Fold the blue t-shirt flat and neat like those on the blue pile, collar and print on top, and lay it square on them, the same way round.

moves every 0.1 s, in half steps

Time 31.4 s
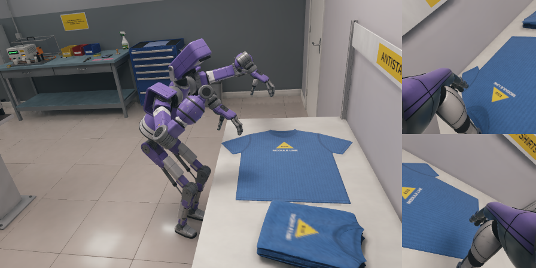C527 R515670583500600500590500456096t515488623i521606624m504606625r487607622e436664569 L568658663500600500410500544096t515512623i521394624m504394625r487393622e545641743

hold
B501499501
B503496503
B506491505
B509486508
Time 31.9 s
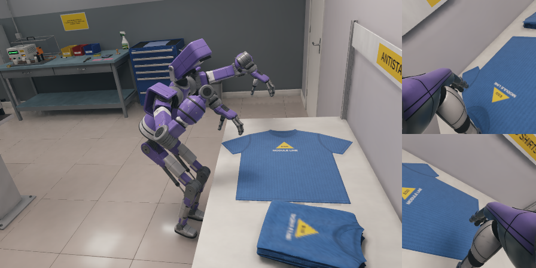C527 R516670582500600500590500456096t515488623i521606624m504606625r487607622e438664567 L568658663500600500410500544096t515512623i521394624m504394625r487393622e545641742

B512482511
B514478514
B516475515
B519473517
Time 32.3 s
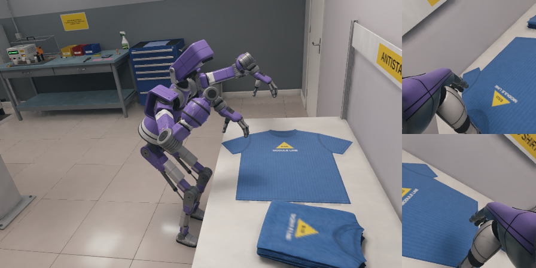C527 R522670574500600500592500460096t515488623i521606624m504606625r487607622e444664556 L571658657500600500408500540096t515512623i521394624m504394625r487393622e544641735

B521470519
B522467521
B523465522
B524464522
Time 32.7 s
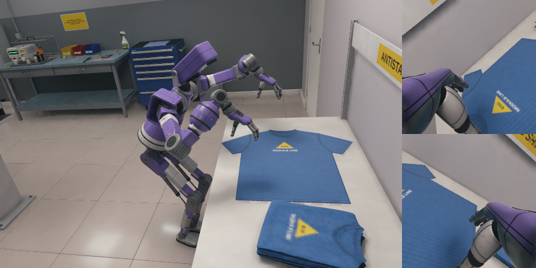C527 R532670563500600500594500466096t515488623i521606624m504606625r487607622e456664540 L576658649500600500406500534096t515512623i521394624m504394625r487393622e544641726

B525464523
B525464523
B524465522
B523465522
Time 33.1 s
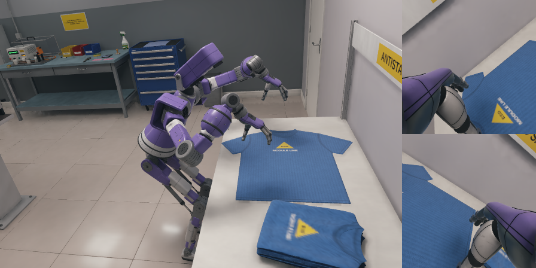C527 R544670551500600500596500472096t515488623i521606624m504606625r487607622e470664523 L582658640500600500404500527096t515512623i521394624m504394625r487393622e545641714

B523467521
B522468520
B520471518
B517474516
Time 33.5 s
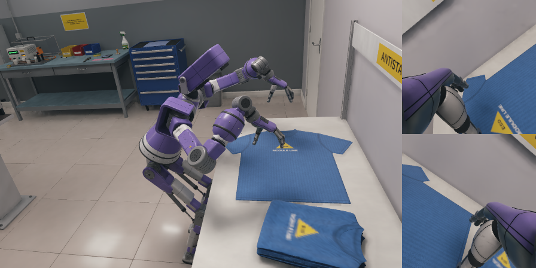C527 R556670542500600500598500478096t515488623i521606624m504606625r487607622e483664509 L588658632500600500402500521096t515512623i521394624m504394625r487393622e546641705

B515478514
B513481512
B510485510
B507489507
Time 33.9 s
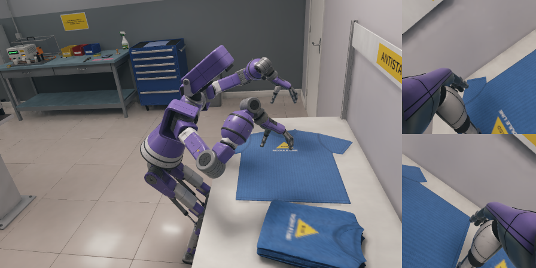C527 R563670536500600500598500482096t515488623i521606624m504606625r487607622e491664501 L592658628500600500402500518096t515512623i521394624m504394625r487393622e547641699

B504494504
hold
hold
hold
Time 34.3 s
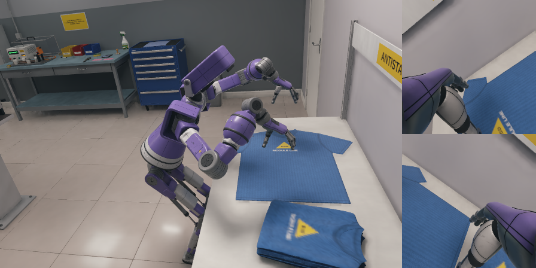C527 R564670536500600500599500483096t515488623i521606624m504606625r487607622e493664500 L592658628500600500401500517096t515512623i521394624m504394625r487393622e547641698

hold
hold
hold
hold
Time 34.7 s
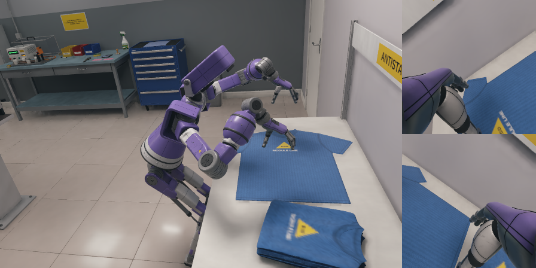C527 R564670536500600500599500483096t515488623i521606624m504606625r487607622e493665500 L592658628500600500401500517096t515512623i521394624m504394625r487393622e547641698

R514506492t500504501i500497501m500496500r500496500 L513510512t500497501i500503501m500504500r500504500
R529514486t500509501i500491501m500491500r500491500 L528522521t500491501i500509501m500509500r500510500
R538522483t500511501i500489501m500488500r500488500 L538532530t500488501i500511501m500512500r500512500
R545526478t500513500i500488500m500488500r500488500 L542538537t500488500i500512500m500512500r500512500
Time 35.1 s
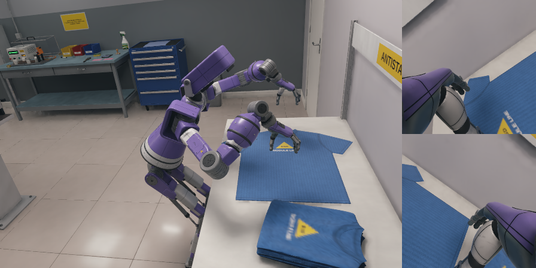C527 R571673532500600500599500483082t515498624i521595626m504595625r488595622e494666501 L598663633500600500401500517081t515501625i521405626m504405625r488405622e546644700

R551528476t500512500i500489500m500488500r500488500 L548542539t500489500i500511500m500512500r500512500
R554532474t500504500i500499500m500498500r500495500 L553546542t500496500i500501500m500502500r500505500
R560538472t500513500i500493500m500495500r500494500 L557552546t500487500i500506500m500504500r500505500
R560540472t500503500i500498500m500498500r500498500 L555554547t500498500i500502500r500502500
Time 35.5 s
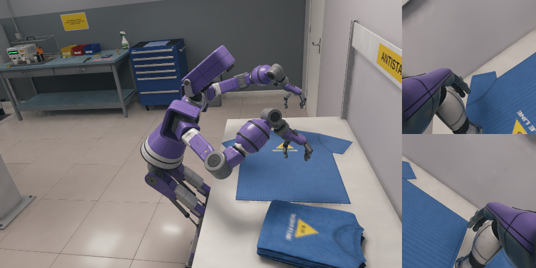C527 R583681527499600500599501483060t515511625i521586626m504587625r488586622e498668504 L610674642500600500401500517062t515489625i521414626m504412625r488414622e545649704

R560542472t500502500i500496500m500495500r500496500 L555560547t500497500i500504500m500505500r500504500
R558544473t500506500i500497500r500498500 L554562545t500493500i500503500m500502500e495520509
R556548474t501522497i500488499m500494499 L554562545t501476496i500512499m500506499
R553550475t500501500i500499500m500499500 L550562540t500501500i500500499m500501500
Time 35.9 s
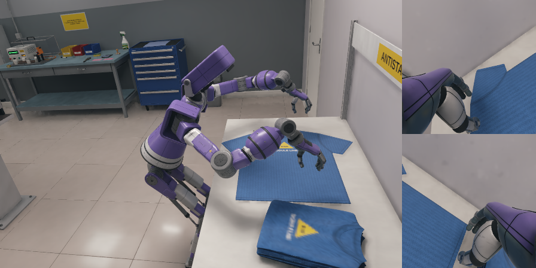C527 R596691521499600500599501483041t516524624i521578625m504582625r488584622e504670508 L622687652499600500401499517041t516475623i521422625m504418625r488417622e543655706

R547550477t500491500 L544564534i500498500m500501500
R541550479i500505500 L538562532
R536550482 L532560528
R531550486 L529558525
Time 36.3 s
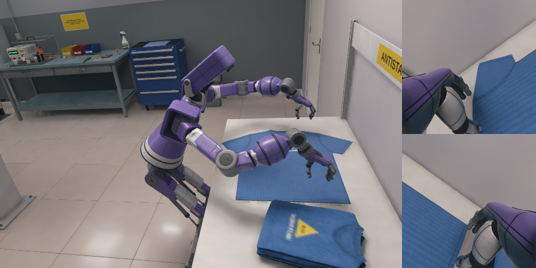C527 R605702516500600500599500483057t515511624i521583625m504583625r488583622e509673512 L630701659500600500401500517056t515488625i521417625m504417625r488417622e544660705

R525548488 L524554518
R520546492 L518550514
R514542492 L513546510
R509538496 L509542507
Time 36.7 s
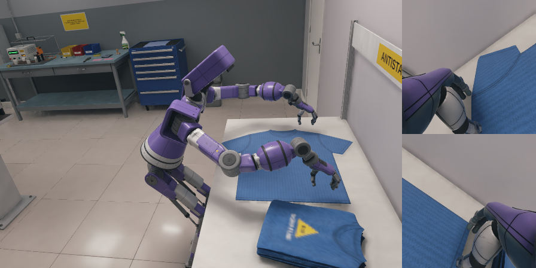C527 R609712514500600500599500483057t515511624i521583625m504583625r488583622e511675516 L634712662500600500401500517056t515489625i521417625m504417625r488417622e544665702

R505536496 L507536506e500508496
R506532498 L503532503
R504526499 L503524501
R500520500 L500520500
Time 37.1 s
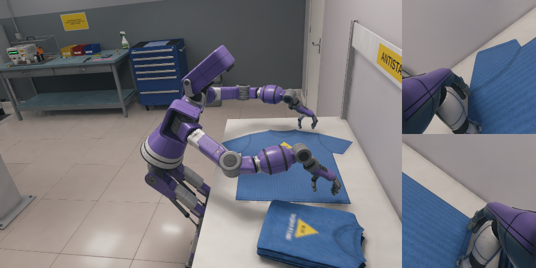C527 R610719514500600500599500483057t515511624i521583625m504583625r488583622e511678517 L635718663500600500401500517056t515489625i521417625m504417625r488417622e544667701

L500512500
R500504500
hold
R500500500
hold
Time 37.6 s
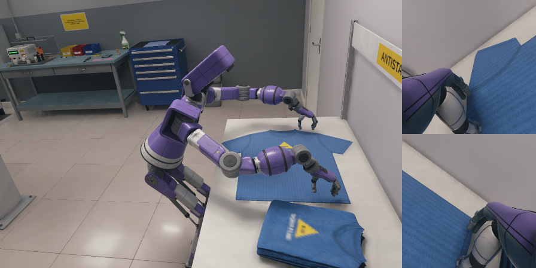C527 R610720514500600500599500483057t515511624i521583625m504583625r488583622e511678517 L635720663500600500401500517056t515489625i521417625m504417625r488417622e544668701

R500504500 L501504502500502500500
R498508501e500510504 L501508502
R499512503 L502512499
R501510502 L501512497
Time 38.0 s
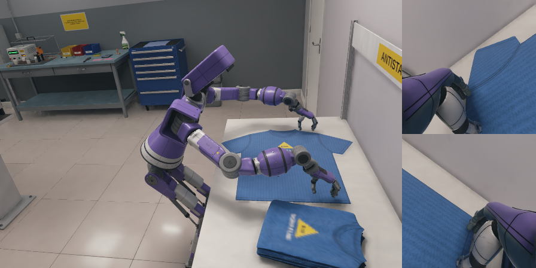C527 R610721514500600500599500483057t515511624i521583625m504583625r488583622e511680518 L635722663500600500402500518056t515489625i521417625m504417625r488417622e544669701

R498512501 L499512498
R498512501 L500510500
R498510501500502500500 L502510499
R500510500 L502512499
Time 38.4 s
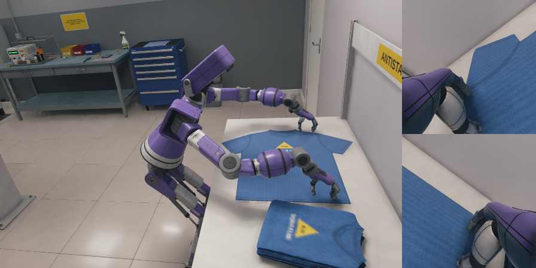C527 R609724515500600500598500482057t515511624i521583625m504583625r488583622e511681518 L635724663500600500402500518056t515489625i521417625m504417625r488417622e544670700

R500512500 L502512499
R499512503 L502512499
R499510503 L500510500
hold
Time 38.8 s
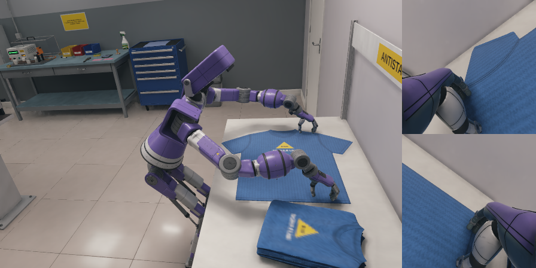C527 R609726515500600500598500482057t515511624i521583625m504583625r488583622e510682518 L635726663500600500402500518056t515489625i521417625m504417625r488417622e544671699

hold
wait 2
R500504500 L500502500
R500506500 L500506500
R500506500 L500508500
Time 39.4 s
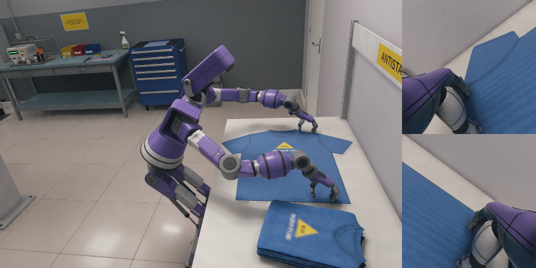C527 R609727515500600500598500482057t515511624i521583625m504583625r488583622e510682519 L635727663500600500402500518056t515489625i521417625m504417625r488417622e544671699

R500506500 L502506499
R500508500 L500506500
R500508500 L500508500
R500506500 L500508500
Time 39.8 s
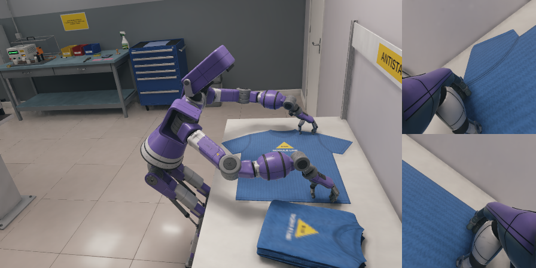C527 R609728515500600500598500482057t515511624i521583625m504583625r488583622e510682519 L636728663500600500402500518056t515489625i521417625m504417625r488417622e544672699

R500506500 L500508500
R500508500 L500508500
L500508500
Lm500499501
Lt500501500
Li500499500
Ri500501500
Rt500505500i500496500m500496500r500496500 Lt500496500i500504500m500504500r500504500
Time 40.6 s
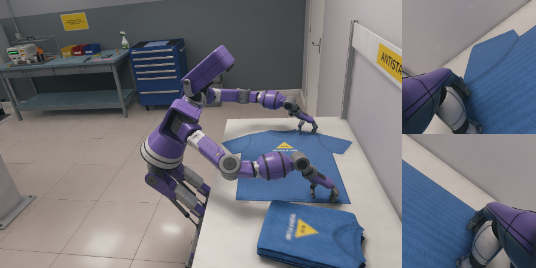C527 R609729515501600500598499482057t515511624i521583625m504583625r488583622e510682519 L636728663501600500402501518057t515489625i521418625m504418625r488417622e544672699

R500508500t500506500i500495500m500495500r500495500 Lt500495500i500505500m500505500r500505500
Ri500495500r500495500 Li500505500m500505500r500505500
Rt500505500i500495500m500495500r500495500 L498510501t500495500i500505500m500505500r500505500
Ri500495500m500495500r500495500 Li500505500m500505500r500505500
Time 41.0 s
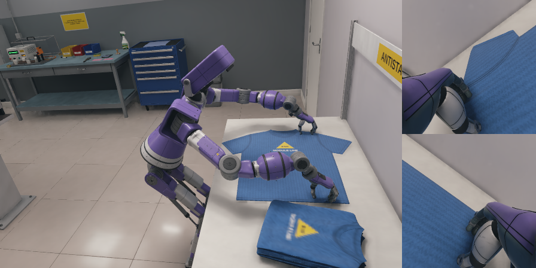C527 R609729515501600500598499482047t515515624i521577625m504577625r488577622e510682519 L636728663501600500402501518048t515486625i521423625m504424625r488424622e544672699

Rt500504500i500495500m500495500r500495500 Lt500496500i500505500m500505500r500505500
Rt500504500i500495500m500496500r500495500 Lt500495500i500505500m500505500r500505500
Rt500505500i500495500m500496500r500495500 Li500505500m500505500r500505500
Ri500495500m500496500r500495500 L500508500t500495500i500505500m500505500r500505500
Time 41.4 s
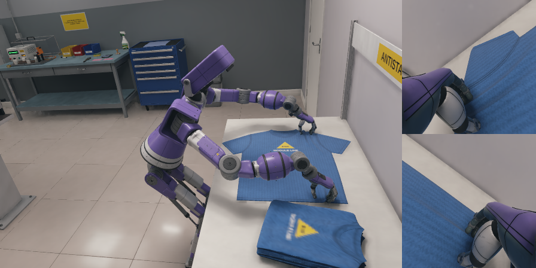C527 R609728515501600500598499482039t515517624i521572625m504572625r488570622e511682519 L635728663501600500402501518039t515483625i521429625m504430625r488430622e544672699

Rt500505500i500495500m500496500r500495500 Lt500494500i500505500m500505500r500505500
Rt500505500i500495500m500496500r500495500 L500510500t500494500i500505500m500505500r500505500
Rt500505500i500495500m500496500r500495500 Lt500494500i500505500m500505500r500505500
Rt500506500i500495500m500496501r500495500 Lt500493500i500505500m500505500r500505500
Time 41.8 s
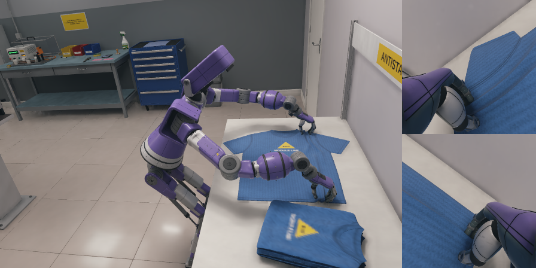C527 R609728515501600500598500482031t515521625i521566625m504567625r488564622e511682519 L636728663500600500402501518028t515479625i521435626m504436625r488437622e544672699

Rt500506500i500495500m500496501r500495500 Lt500493500i500505500m500505500r500505500
Rt500506500i500495500m500495500r500494500 Lt500492499i500506500m500505500r500505500
Rt500507500i500494500m500495500r500494500 L500508500t500492499i500506500m500505500r500505500
Rt500507500i500494500m500495500r500494500 Lt500493500i500506500m500505500r500505500
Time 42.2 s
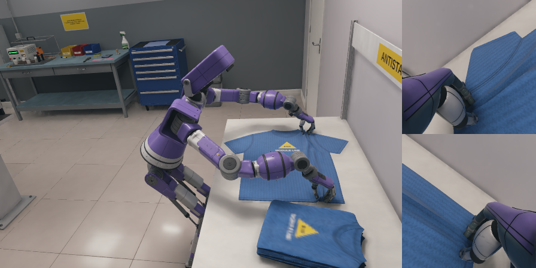C527 R609728515501600500598500482019t515526625i521560626m504561625r488557622e511682519 L636728663500600500402500518015t515471625i521441626m504442625r488443622e544672699

Rt500507500i500494500m500495500r500494500 Lt500494500i500506500m500505500r500505500
Rt500508500i500494500m500495500r500494500 Lt500494500i500506500m500505500r500505500
R499508498t500508499i500493499m500495500r500494499 L501510502t500492499i500507499m500505500r500505500
Rt500509499i500493499m500495500r500495499 Lt500492500i500507499m500505500r500506500
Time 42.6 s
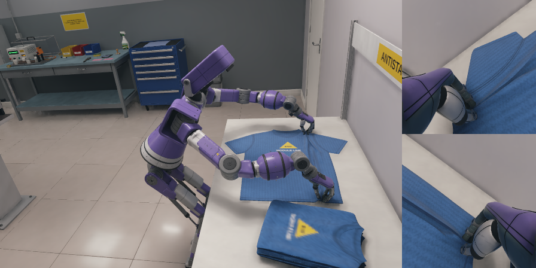C527 R609728515500600500598500482006t515533625i521553626m504554625r487549622e511682519 L636728663501600500402501518005t515467625i521447626m504447626r488449622e544672699

Rt500508499i500494499m500495500 Lt500494499i500507498m500506499
Rt500503499i500494499m500495500 L498510501t500493498i500504499m500502499
Rm500494500 Lt502475491i498514495m500507496
Rt501517495i499491497m500496498 Lt505460481i497522489m501512493
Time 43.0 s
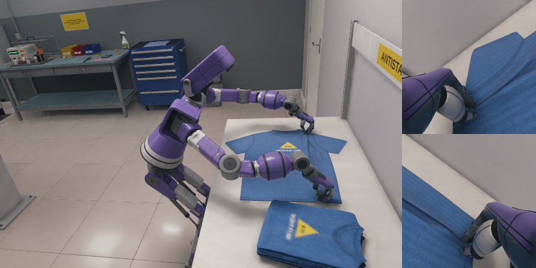C527 R609728515501600500598500482003t515532625i522550626m504549626r487547621e511682519 L636728663501600500402501518001t514465625i521449626m504449626r488453622e544672699

Rt503534486i498483492m500493495 Lt507453473i497527485m501515492
Rt506547475i496475486m501490492
Rt507547473i497473485m501488492
R499510498
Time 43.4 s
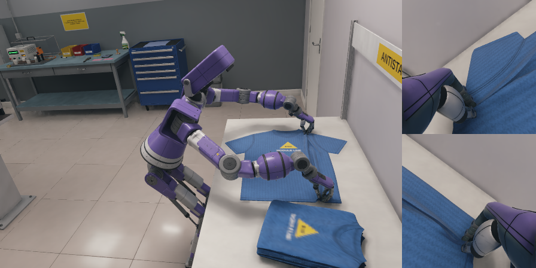C527 R609728515500600500598500482000t515536625i521550626m505550625r487548621e510682519 L636728663501600500402501518000t515464625i521450626m505449626r488453622e544672699

Rm501488493
hold
hold
hold
hold
hold
R499508498
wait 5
R500510500
hold
hold
L500508500
R499508498
L500510500
hold
hold
hold
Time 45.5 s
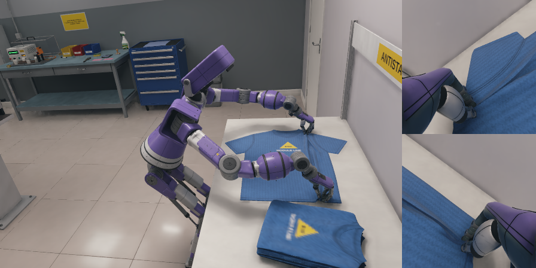C527 R609728515501600500598499482000t516536625i521550626m506550625r487548621e510682519 L636728663501600500402501518000t515464625i521450626m505449626r488453622e544672699

R499502498 L498504501
R497496499 L496496501
R496486500 L494486502
R491476499 L493476503
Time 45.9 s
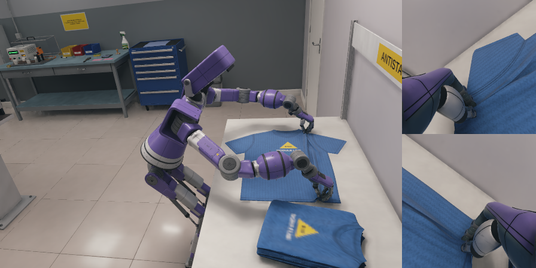C527 R608726515500600500598500482000t516536625i521550626m506550625r487547621e510682518 L635726663500600500402500518000t515463625i521449626m505448626r488453622e544671700

R487466501t506545474 L489468504
R484462502 L483462505
R479460502501498502500 L477460507501500502500
R473460502 L474460506
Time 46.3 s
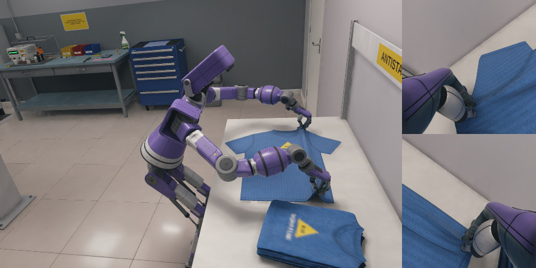C527 R604718515500600500598500483000t516536625i521551626m506550625r487547621e507680514 L631718664500600500402500518000t515463625i521449626m505449626r488453622e542669705

R471460503 L474460506
R472464505 L472464506
R475468503 L477470507
R481476501 L483476505
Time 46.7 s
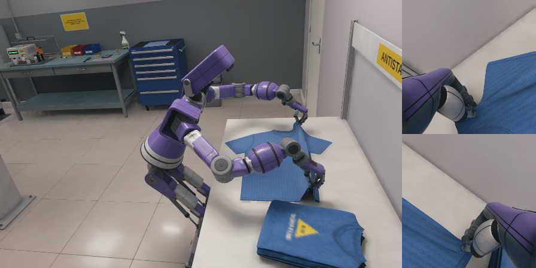C527 R598710516500600500598500483000t516536625i521551626m506550625r487547621e502678510 L625711665500600500402500518000t515463625i521449626m505449626r488453622e539666710

R489488500 L490486502
L496496501
hold
hold
R500500500498500501500
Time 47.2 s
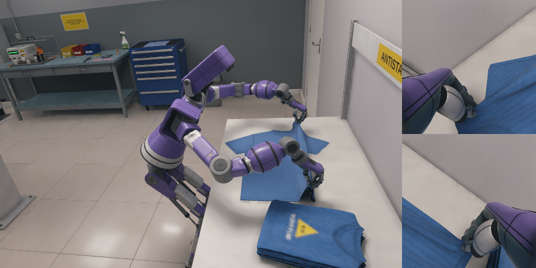C527 R598709516499600500598501483000t516536625i521551626m506550625r487547621e501677509 L624709666500600500402500518000t515463625i521449626m505449626r488453622e538665712

hold
hold
hold
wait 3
R492492501 L492494501
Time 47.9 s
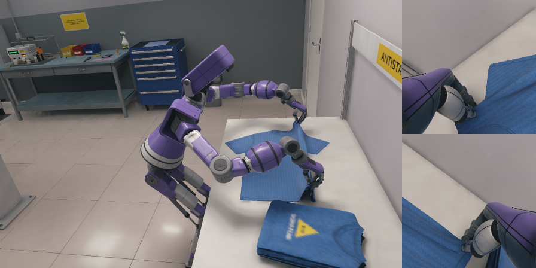C527 R597709516499600500598501483000t516536625i521551626m506550625r487547621e502677509 L624709665499600500402499518000t515463625i521449626m505449626r488453622e538665712

R484484504 L484486502
R478478504 L476478505
R472476505 L472474506
R467472504 L469470508
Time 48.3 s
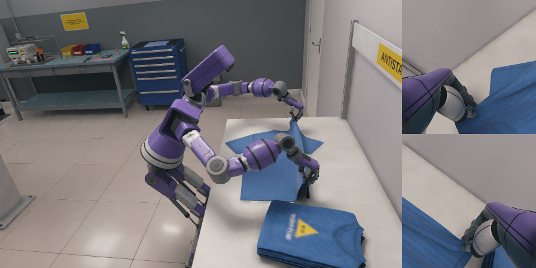C527 R592704517499600499598501482000t516536625i521551626m506550625r487547621e498676506 L619704667500600500402500518000t515463625i521449626m505449626r488453622e535664715

R464466506 L464466508
R457460506e474492482 L458462508e479476528
R455458507 L456460509
R454456507 L454456509
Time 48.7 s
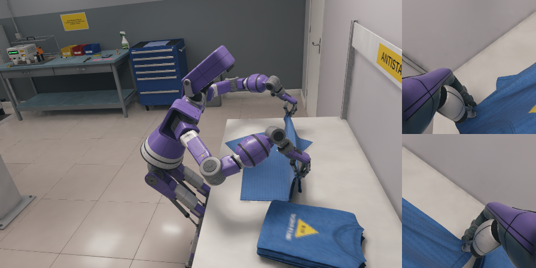C527 R583696519500600499598500482000t516536625i521551626m506550625r487547621e492674502 L609696668500600500402500518000t515463625i521449626m505449626r488453622e530659721

R452456508 L452454510
R450454509 L451452511
R450454509 L450454509
R449452507 L450454509
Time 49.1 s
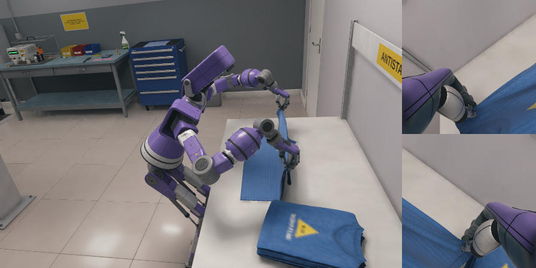C527 R572686521500600499598500483000t516536625i521551626m506550625r487547621e486669498 L598686670500600500402500518000t515463625i521449626m505449626r488453622e524656727

R451454506 L451454511
R454454507 L452454510
R455456507500500500500 L456456509
R458460508 L458462508
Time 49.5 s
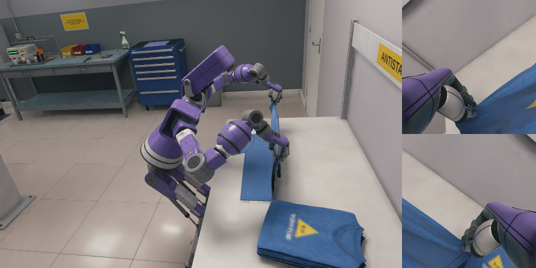C527 R561676522500600499598500482000t516536625i521551626m506550625r487547621e480664495 L588676672500600500402500518000t515463625i521449626m505449626r488453622e519652731

R462464506 L462464506
R465466505 L466468507
R470470505 L471472507
R475478503 L477476507500498500500
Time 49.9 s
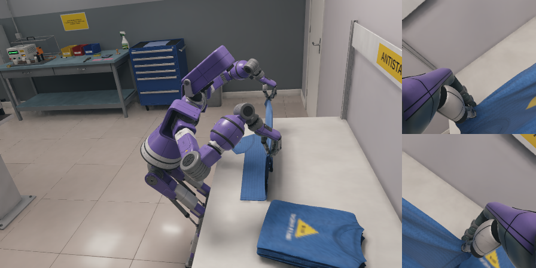C527 R554669524500600499598500482000t516536625i521551626m506550625r487547621e476660494 L581669674500600500402500518000t515463625i521449626m505449626r488453622e515650733

R482482503 L482482503
R490490502 L490490502
R497496499
hold
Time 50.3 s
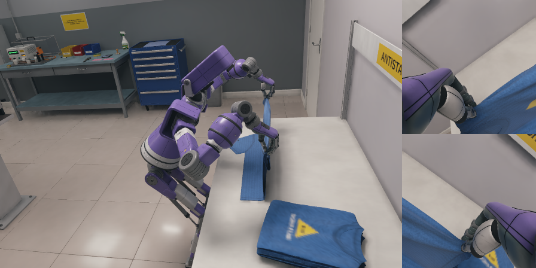C527 R552668524500600499598500482000t516536625i521551626m506550625r487547621e475659493 L579668674500600500401500517000t515463625i521449626m505449626r488453622e513649734

hold
hold
hold
hold
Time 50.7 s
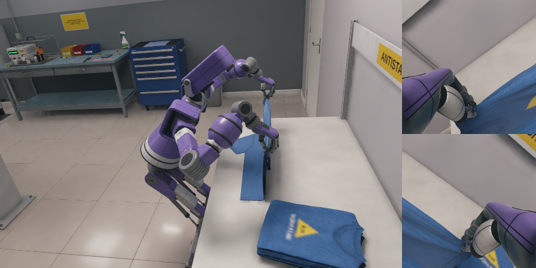C527 R552667524500600499598500482000t516536625i521551626m506550625r487547621e475659493 L579668674500600500401500517000t515463625i521449626m505449626r488453622e514649734

hold
hold
hold
hold
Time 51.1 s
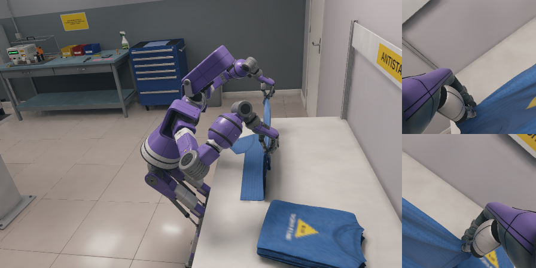C527 R552667524500600499598500482000t516536625i521551626m506550625r487547621e475659493 L579668674500600500401500517000t515463625i521449626m505449626r488453622e514649734

hold
hold
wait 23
R502500499 L502500499
R508502499 L508504499
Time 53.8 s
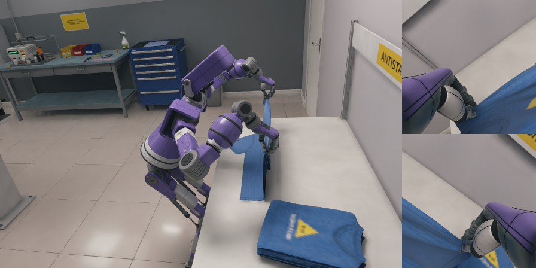C527 R552668524500600499598500482000t516536625i521551626m506550625r487547621e475659493 L579668674500600500401500517000t515463625i521449626m505449626r488453622e514649734

R516506496 L516506498
R522510496 L523508498
R524512495 L524510495
R528512494 L526514496
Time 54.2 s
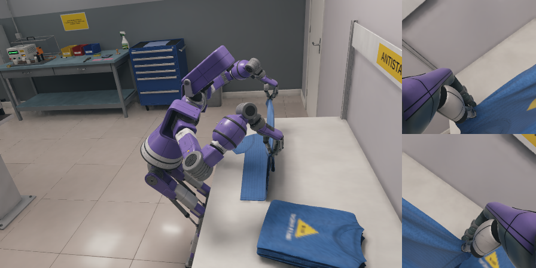C527 R557670523499600499598500482000t516536625i521551626m506550625r487547621e478661494 L584670673500600500401500517000t515463625i521449626m505449626r488453622e516650732

R528514494 L530516495e517500489
R530520495 L532518494e517502489
R530522495 L530520495e515504490
R530526495 L530526495
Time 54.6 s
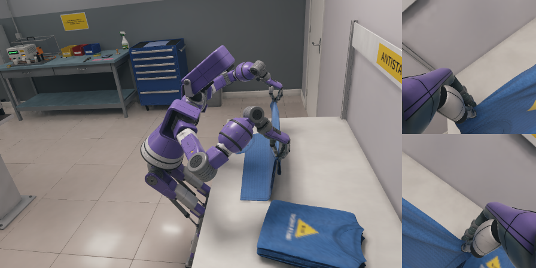C527 R564674522499600500598500482000t516536625i521551626m506550625r487547621e482663496 L591674672500600500401500517000t515463625i521449626m505449626r488453622e520651730

R529530493 L531530497
R530536495 L528536495
R530540495 L528540495
R528546494 L528546495
